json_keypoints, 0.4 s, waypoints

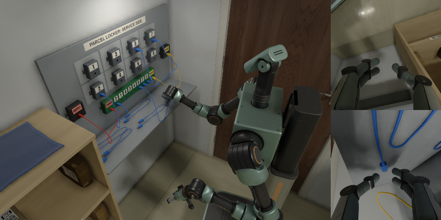R 634 -430 858, 31 -65 -69, 95 17 27, 27, tips 0 -23 145, 12 21 147, -12 21 147. L 367 231 713, 56 -11 -82, 47 86 20, 26, tips 0 22 145, 12 -22 147, -12 -21 146. Base. Camera 98 849 1849, 32 -71 -62, -93 -37 -5
{"right": {"points": [595.9, -352.4, 940.9, 611.5, -434.3, 851.4, 655.7, -426.2, 863.9], "thumb": [0.0, -22.6, 145.4], "index": [11.5, 21.3, 146.8], "middle": [-11.5, 21.1, 146.7]}, "left": {"points": [299.5, 244.8, 811.4, 377.5, 251.0, 717.5, 355.7, 211.0, 708.2], "thumb": [0.0, 22.2, 145.1], "index": [11.5, -21.7, 146.5], "middle": [-11.5, -21.1, 146.2]}, "base": [0.0, 0.0, 0.000]}

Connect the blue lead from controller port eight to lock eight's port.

{"right": {"points": [601.7, -352.3, 919.1, 620.9, -433.8, 831.7, 650.4, -429.9, 840.0], "thumb": [0.0, -8.7, 140.6], "index": [11.5, 10.2, 143.0], "middle": [-11.5, 10.0, 142.9]}, "left": {"points": [299.7, 245.1, 811.3, 377.6, 251.3, 717.4, 355.7, 211.4, 708.1], "thumb": [0.0, 21.3, 145.0], "index": [11.5, -21.6, 146.3], "middle": [-11.5, -21.4, 146.3]}, "base": [0.7, -0.5, 0.000]}
